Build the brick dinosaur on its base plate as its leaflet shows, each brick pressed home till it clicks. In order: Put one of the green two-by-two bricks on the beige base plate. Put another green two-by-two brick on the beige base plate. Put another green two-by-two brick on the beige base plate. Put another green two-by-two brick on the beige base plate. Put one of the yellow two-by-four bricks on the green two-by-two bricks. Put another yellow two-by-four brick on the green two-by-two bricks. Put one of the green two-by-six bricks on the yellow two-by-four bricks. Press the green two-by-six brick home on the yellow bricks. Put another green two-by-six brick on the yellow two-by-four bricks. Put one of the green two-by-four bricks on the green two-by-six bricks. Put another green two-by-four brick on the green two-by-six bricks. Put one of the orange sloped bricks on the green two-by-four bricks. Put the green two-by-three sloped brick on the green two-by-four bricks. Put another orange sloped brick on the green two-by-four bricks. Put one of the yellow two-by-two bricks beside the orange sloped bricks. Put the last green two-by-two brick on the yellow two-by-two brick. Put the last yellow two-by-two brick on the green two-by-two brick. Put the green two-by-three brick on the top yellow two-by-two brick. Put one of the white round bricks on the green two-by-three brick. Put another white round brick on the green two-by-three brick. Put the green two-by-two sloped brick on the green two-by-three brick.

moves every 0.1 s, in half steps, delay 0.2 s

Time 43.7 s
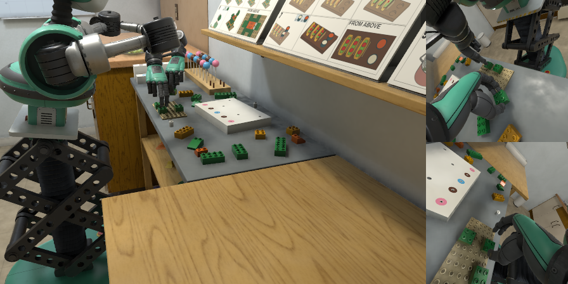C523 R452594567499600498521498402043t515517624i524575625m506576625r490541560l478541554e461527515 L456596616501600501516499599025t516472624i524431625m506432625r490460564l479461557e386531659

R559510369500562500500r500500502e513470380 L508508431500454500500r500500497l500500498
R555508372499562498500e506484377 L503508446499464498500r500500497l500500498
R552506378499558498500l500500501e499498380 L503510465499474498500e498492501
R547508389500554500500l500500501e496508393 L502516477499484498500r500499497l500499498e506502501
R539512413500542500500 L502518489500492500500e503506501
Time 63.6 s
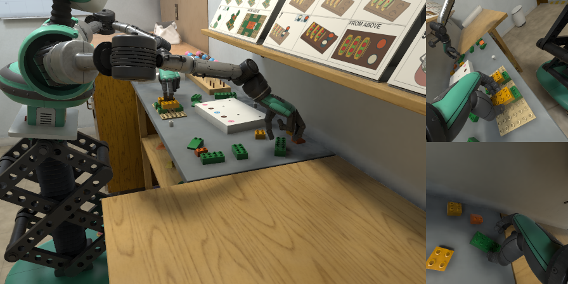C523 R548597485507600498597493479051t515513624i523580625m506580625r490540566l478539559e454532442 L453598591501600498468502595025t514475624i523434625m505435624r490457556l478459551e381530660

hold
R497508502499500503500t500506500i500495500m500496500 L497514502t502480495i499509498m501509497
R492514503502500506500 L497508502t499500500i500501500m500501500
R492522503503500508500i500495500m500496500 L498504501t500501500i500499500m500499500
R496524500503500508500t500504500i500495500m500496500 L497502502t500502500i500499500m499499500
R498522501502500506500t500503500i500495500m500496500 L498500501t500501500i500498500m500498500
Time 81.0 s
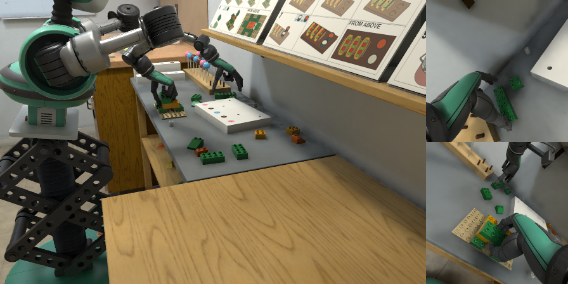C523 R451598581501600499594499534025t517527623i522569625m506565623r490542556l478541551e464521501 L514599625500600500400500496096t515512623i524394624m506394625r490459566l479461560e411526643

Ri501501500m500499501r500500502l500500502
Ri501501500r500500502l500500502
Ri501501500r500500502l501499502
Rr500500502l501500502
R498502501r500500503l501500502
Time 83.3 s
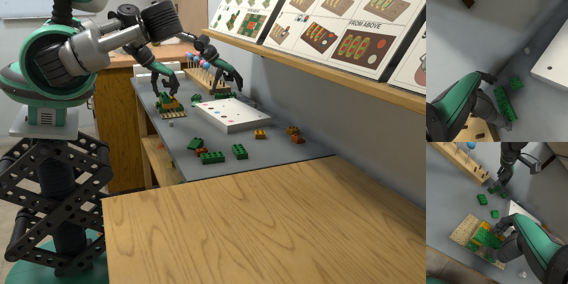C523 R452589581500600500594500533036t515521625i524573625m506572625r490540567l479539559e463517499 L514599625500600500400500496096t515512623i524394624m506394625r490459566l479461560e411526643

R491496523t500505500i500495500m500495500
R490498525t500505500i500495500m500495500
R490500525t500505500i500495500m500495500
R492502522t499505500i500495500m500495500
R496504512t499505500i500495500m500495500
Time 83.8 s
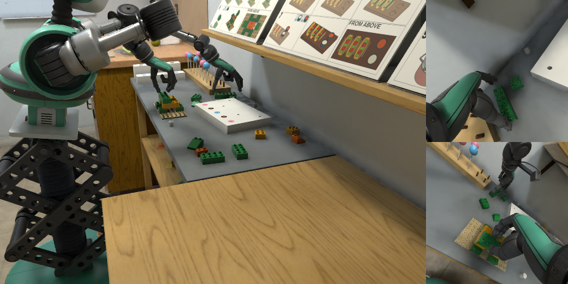C523 R450586586500600500594500533021t516528625i524565625m506564625r490540567l479539559e462517503 L514599625500600500400500496096t515512623i524394624m506394625r490459566l479461560e411526643

R498504504t500505500i500495500m500495500
R500504500t500506500i500495500m500495500
R499504498t500506500i500495500m500495500
R500504500t500506500i500495500m500495500
R500504500t500505500i500494500m500495500
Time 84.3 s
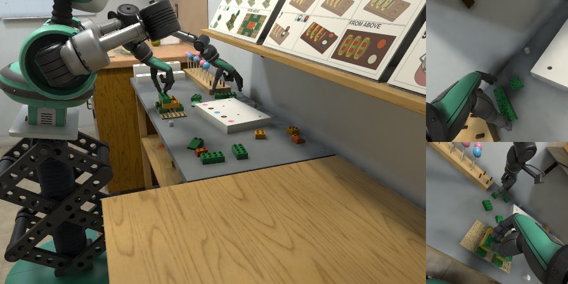C523 R449587589500600500594500533008t515535625i524558625m506557625r490540567l479539559e461517506 L514599625500600500400500496096t515512623i524394624m506394625r490459566l479461560e411526643

R498508501t501513495i498494498m500494497r500500498
R497512499t503527487i497488494m499488493r500500497l500501498
R496516498t504535481i495483492m498484490r500500497l501500497
R496518498t505536479i495481491m498483490r500500497l501500497
R494520499i494483492r500500497l501501497
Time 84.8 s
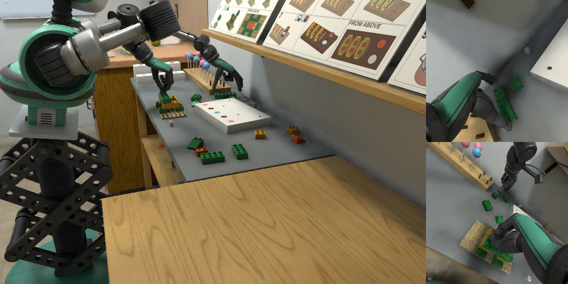C523 R450588589500600501595499533000t515545623i524552625m506551625r490540565l479539559e461518506 L514599625500600500400500496096t515512623i524394624m506394625r490459566l479461560e411526643

R493524500t504532480r500500497l501500498
R494524499497500502500t504530482i495485492m499485491r500500497l500500498
Rt504528483i494487493m499486491r500500497l500500498
Rt504525486i495489494m499487492l500500498
Rt503518490i498492496m499491495r500501497l500501498
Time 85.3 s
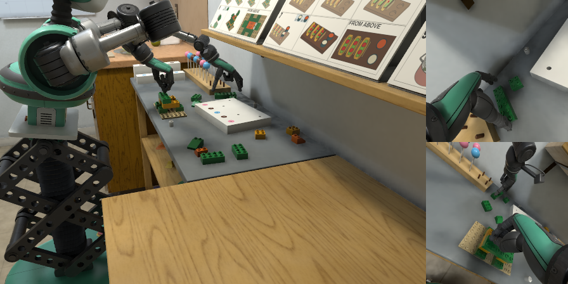C523 R450588589501600502595498532000t515550622i524548624m506549624r490540561l479539555e461518506 L514599625500600500400500496096t515512623i524394624m506394625r490459566l479461560e411526643

R492522495t501509495i499497499m499495498l500501498
R496522493t501500499i503501501m501500501r500501497l500501498
Rt500495500i502504502m503503502l500501498
R494524499i502504502r499502500l500501500
R494528499t498497500i502504502m500502501r500501502l500500502
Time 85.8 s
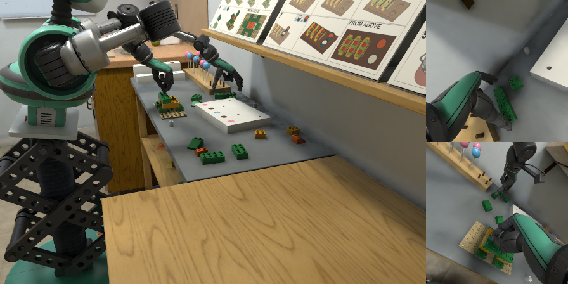C523 R450588589501600501595498532000t514550621i524548624m503548624r490541557l478541551e461518507 L514599625500600500400500496096t515512623i524394624m506394625r490459566l479461560e411526643

R494530499r500500503l501499503
Rt498497501i503506503m499503502r500499503l501499503
Rt498497500
Rt497497500
R494532499m499504502
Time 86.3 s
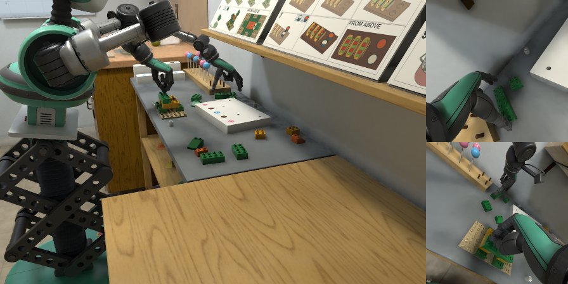C523 R450588589501600502595498532000t514547621i524547624m504548624r490542558l479540553e461518506 L514599625500600500400500496096t515512623i524394624m506394625r490459566l479461560e411526643

Rt497497500i504508502
hold
R493524500m499505503
R493514500t497497500r500500501
R494504502i505509503
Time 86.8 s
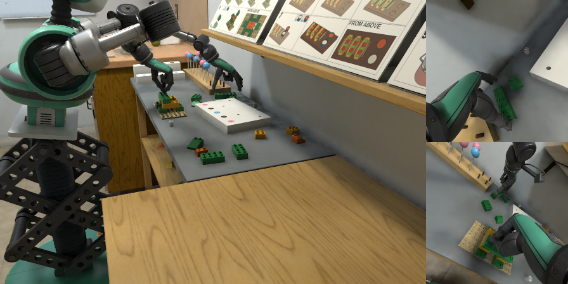C523 R450588589501600502595498532000t513545620i524545624m504548624r490541560l479540554e461518506 L514599625500600500400500496096t515512623i524394624m506394625r490459566l479461560e411526643

R496496500m499505503
R501492490
R506490477t498502499i501502501m500501500l500500501
R513492454t501517493i496491496m500492495
R517494434t505530485i494484492m500484489r500501499l500500499
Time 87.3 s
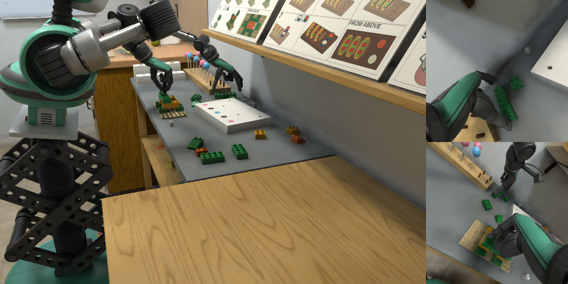C523 R449587588500600500595500533000t511543620i528554627m503552627r490541561l479540554e461517506 L514599625500600499400500496096t515512623i524394624m506394625r490459566l479461560e411526643

R519500430t505529485i494486493r500501497l500501498
R515504443t501517491i498496498m500488493
R508508464t495507496i498499500m494493497r500501497l500501498
R503508486t494498499i499502501m496497499r500501497l500501498
R499510498t497485505i501507503m501506504l500501498
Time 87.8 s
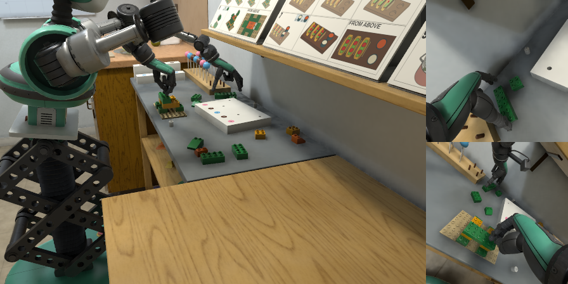C523 R453587573500600500595500533000t515556617i526546623m504549624r490542558l478541553e464516491 L514599625500600500400500496096t515512623i524394624m506394625r490459566l479461560e411526643

R498510501
R500510500r500499501l501499501
R500512500t496489505r500499503l501499502
R500514500r500499503l501499503
R500516500i502504502r500499503
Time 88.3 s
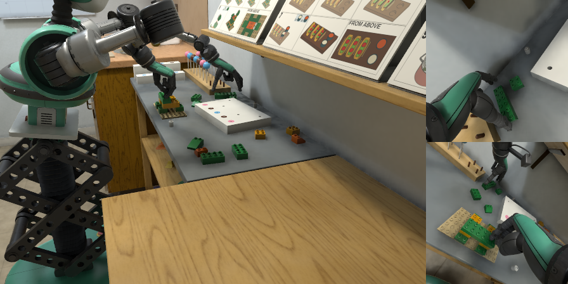C523 R454589572500600500595500533000t515554616i525549625m504548624r490542557l478542552e464517490 L514599625500600500400500496096t515512623i524394624m506394625r490459566l479461560e411526643

R499520498l500499502
R499522498t495489504
R497522499
Rt495489503
Ri503506502
hold
R496522498i504507502
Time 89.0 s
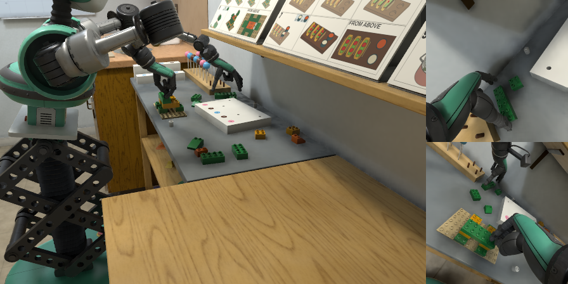C523 R454589573501600501595499532000t515553616i524547624m504547624r490541560l478540555e464518490 L514599625500600500400500496096t515512623i524394624m506394625r490459566l479461560e411526643

R496526498
R496528498
R494530499
Rt495491504i504508503
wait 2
R494524499
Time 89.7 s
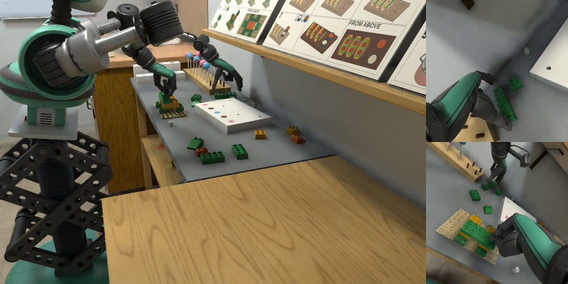C523 R454589573501600502595498532000t515553616i525546624m504546624r490541560l478540555e465518490 L514599625500600500400500496096t515512623i524394624m506394625r490459566l479461560e411526643

R494514499
R494504499
R496494500
R498484501
R500478500
R500482500i501502500
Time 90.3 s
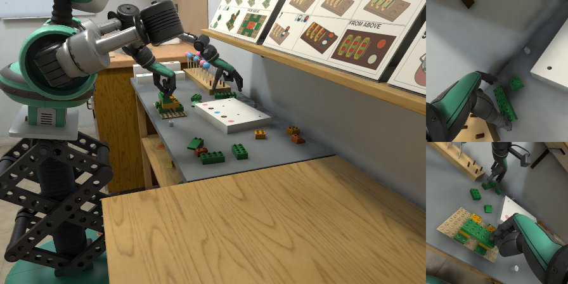C523 R454589572500600500595500532000t515553616i526549625m504547624r490541560l478540555e464517490 L514599625500600500400500496096t515512623i524394624m506394625r490459566l479461560e411526643

hold
Ri499499499
Rt494492503i498499500
Rt494483504m500505503r500499506l501499505
R499500498i498499500 L495508503500498500500
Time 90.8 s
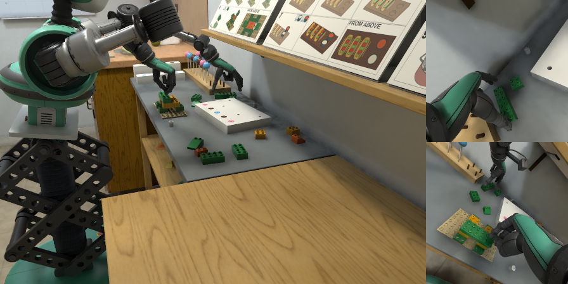C523 R454585573500600500595500533000t515551616i528553626m504548625r490541560l478540555e464516489 L514599625500600500400500496096t515512623i524394624m506394625r490459566l479461560e411526643

L491516508e494510509
Rt498491502i499499500m501501500l500500501 L491522508502498499500e495518510
Rt501496502i499499500 L496524505e500522507
Rt502498502m501499499 L500518500
Rt503500501i498496499m501497498 L500516500
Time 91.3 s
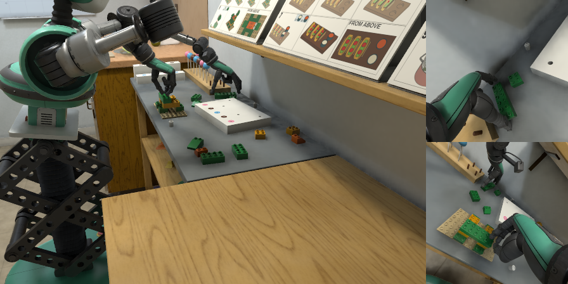C523 R454585572500600500595500533004t510534621i526552626m504552627r490540566l479539560e464516489 L513602626500600500400500495096t515512623i524394624m506394625r490459566l479461560e410528644

Rt504515495i497490496m500490494r500500498l500500498 L500508500
Rt505528488i495484492m499484490r500500497l501500497
Rt505531485i495484492m499484490
Rt504520491i498490495m499490494r500500497l501501497
Rt503512495i501493497m498494496r500500497
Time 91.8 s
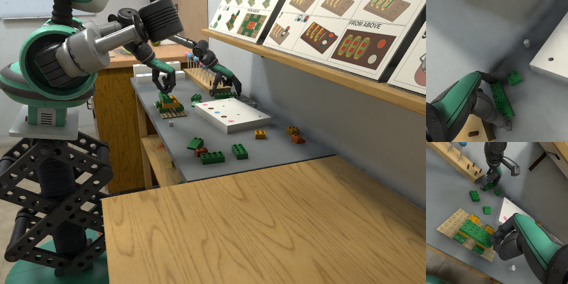C523 R454585572500600500595500533000t513541620i521545624m506547623r490540564l479539557e464516489 L513605627500600500400500495096t515512623i524394624m506394625r490459566l479461560e410530644

Rt502504498i503497498m498497498l500500498
Rt502497501i506501501m499502501r500500497l500500498 L499500498
Rt501492502i502504502m502504502l500500498 L498498497
Rr500501498l500501498
Rt500498501i499500500m501500500r499502499l500501499
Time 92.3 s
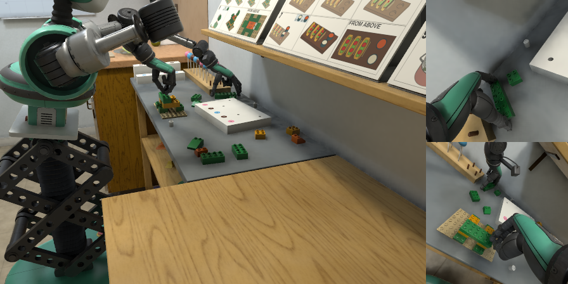C523 R454585572500600500595500533000t514540620i524547625m504548624r491540560l479540554e464516489 L513605626500600500400500495096t515512623i524394624m506394625r490459566l479461560e410530644

Rt502516495i497492496m499492495r499502500l500501501
Rt504529487i496485492m499485491l500500501
R504496495t505529485i496486492m499486490r500501499l500501499 Lt500496501i500508501m500505500
R518486484t504521490i498490494m500491494r500501497 Li500509501
R537476465t503512495i501492496m499495497l500501498 Lt500495501i500508501m500505500
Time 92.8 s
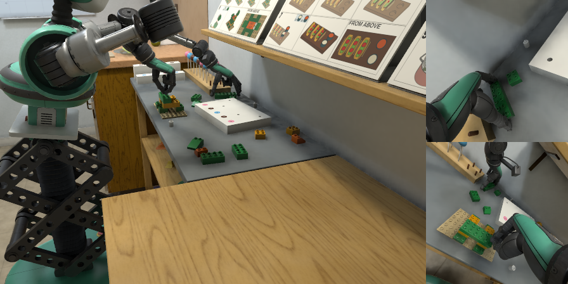C523 R454585572500600500595500533000t513542620i521547624m505546623r490542559l479541554e464516489 L513605626500600500400500495096t515512623i524394624m506394625r490459566l479461560e410529644

R559468443500502500500t501503498i502496498m498499499r500501498l500501498 Lt500498500i500500501m500505500
R572466427t500495501i503500501m498502502r500501498 Lt500498501m500505500
R576466425t499490503i501504502m500504503l500501498 Lt500497501i500502500m500501500
R566472436t499491502r500500501l501499501e479506416 L496486498500502500500t500483503i499509501m500505501r500500498l500500499
R550480451t500498501i500500499m501500500r500499503l501498503e481504441 L488456493500506500500t501466503i499516501m500513500r500500497l500500497
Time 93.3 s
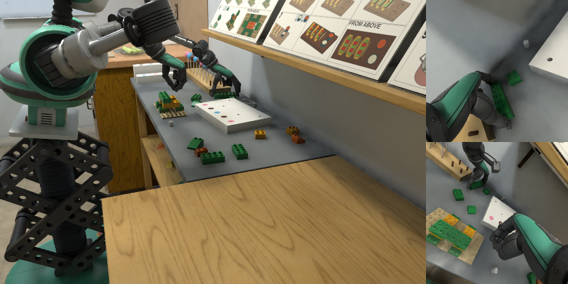C523 R466579560500600500595500532000t515540620i524548625m504548624r490543556l478542551e463516473 L513605626500600500400500495095t515510623i524399626m506401625r490459566l479461560e410530644

R530488469t502516494i497491496m500492495r500498504e486502464 L474436481500518500500t502452500i499523502m500522499l501500497
R514494484t504530487i495485492m499485490r500499502 L447448463500538500500t502455499m500523499r500500497
Rt505529485i495486492m499486490r500500499l500500499 L426472448500554500500r500500497l501499497
Rt503520491i497489495m499490494r500501497l500501498 L416486440500560500500i498524502e447508536
Rt501510495i498494497m498495497 L415488438500562500500r500500497e455510529
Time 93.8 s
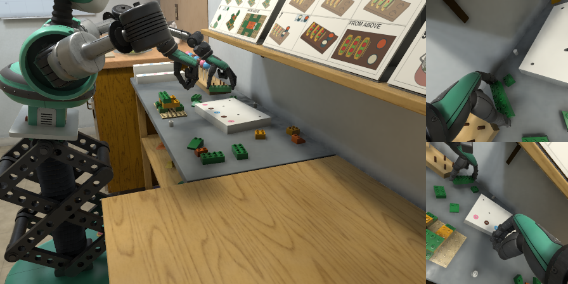C523 R476575551500600500595500532000t515543619i523547624m506546623r490542559l479541553e459517458 L505595621500600501401500513090t515506625i524401625m506401625r490460563l479461557e405526648

Rt500502499i498499500m498499500r500501498l500501498 L414488436499562503500r500500497l500500498e459510524
Rt499494501i499503501m498503501r500501498l500501498 L414486436499562503500e464514521
Rt500490503i500504502m501505503r499501498 L414486436498564501500t501457499r500499497l500500498e469516518
R500500500i501502501m501504502r499500501l500500501 L414486436498564501500e475516513
Rt500498501i500499500m501500500r500499504l501499503 L414484436499562503500e482508509
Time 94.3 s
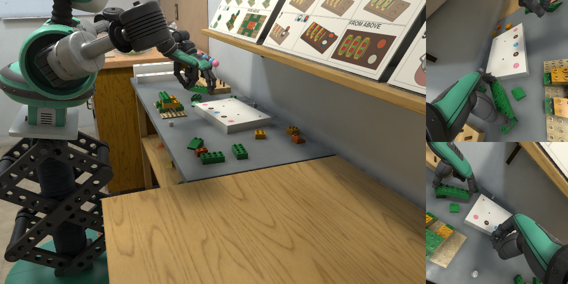C523 R475575551500600500595500532000t515541620i524549625m504547624r490543555l478542550e459517458 L484592605501600501421500562090t516505625i524401625m506400625r490460559l479460553e393528656

Rt502516494i497491496m500491495l501498504 L418484439499560503500r500499498l500499499
Rt504530486i495485492m499485490l501499502 L428490447499552503500
Rt504529485i495485492m499486490r500500499l501500500 L444496457498542501500
Rt503520490i497488494m499491494r500501497l500501498 L460506471498528501500r499498499l500499499
Rt502511495i501491496m499495497 L475512483498518501500
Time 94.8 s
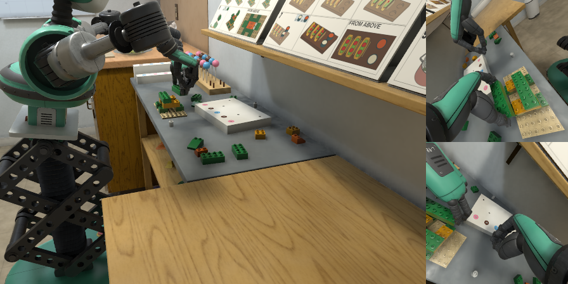C523 R476575551500600500595500532000t515543620i520548625m505545623r490542559l479541553e459517458 L465588590501600501460500592090t515506625i524401625m506400625r490458556l478459551e388531658

Rt500503499i501496499m498499500r500501498l500500498 L490514492
Rt499494501i501501500m498503502r499501498l500501498 L498514497
Rt499490502i501502501m500505502 L500508500
Rt499491502i501502501m501504502r500500501l500500501
Rt500498501i500499500m501501500r500498503l501499503
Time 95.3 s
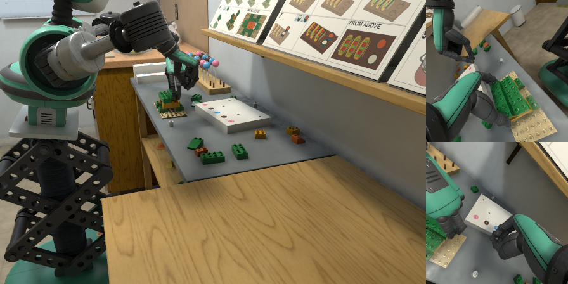C523 R476575551500600500595500532000t515541620i524549625m504547624r490543555l478542550e459517458 L460591586500600500471500596090t515506625i524401625m506400625r489457556l478458551e389533658

Rt502516495i497491496m500492496r500498504l501498504
Rt504530487i495484492m499485491r500499502l501499502
Rt504529485i495486492m499486491r500501500l501500500
Rt503520490i497489494m499491494r500501497l500501498
Rt502511495i500492496m498495497
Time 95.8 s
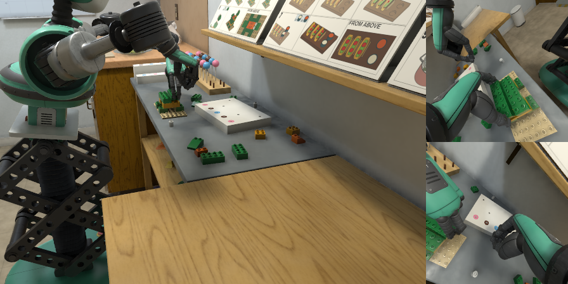C523 R476575551500600500595500532000t515543620i521548624m505546623r490542559l479541553e459517458 L460591586500600500470500596090t515506625i524401625m506400625r489457556l478458551e389533658

Rt500502498i500497499m498499499l500501498
Rt499494501i500502501m499503501r500501498l500501498
Rt499490503i501503502m502505503 L498500501
Rr500500501l500499501 L495502503502496499500
Rt499497501i500499500m500501501r500499503l501498503 L493502504503494498500
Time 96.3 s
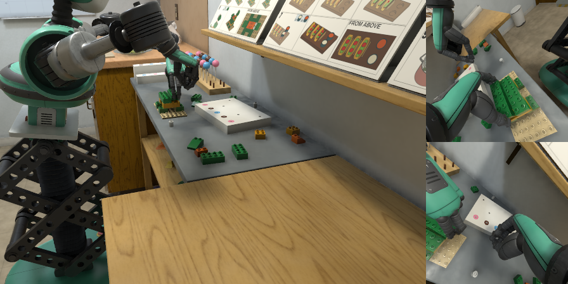C523 R476575551500600500595500532000t515541620i524549625m504547623r490543555l478542550e459517458 L460591586500600500470500596090t515506625i524401625m506400625r489457556l478458551e389533658

Rt502515494i497491496m499492495r500499504l501498504 L495502503
Rt504529486i495484492m499486490l501500502 L497502499t500458499i499525501
Rt504529486i495485492m499486491r500500499l500501500 L498504497
Rt503519491i497489494m500491495l500501498 L500506496
Rt502511495i502491496m499495497r500501497 L500506496
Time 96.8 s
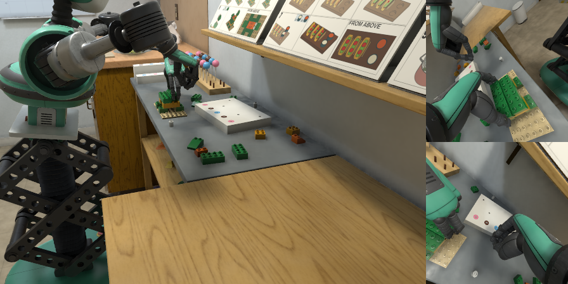C523 R476575551500600500595500532000t514543619i520548624m505545622r490542559l479541553e459517458 L459592587501600501468499595090t515506624i524401625m506401625r489457556l478458551e387533659

Rt500502499i501496499m498499500l500501498 L499506498
Rt498494502i499503502m498503502r499501498l500501498 L499506498t503456500i498523502
Rt498489503i500504502m500505503r499501498 L499508498e503496498
Ri500502501r500500501l501499501 L500508500
Rt499497501i500500499m500501500r500499503l501499503 L500510500
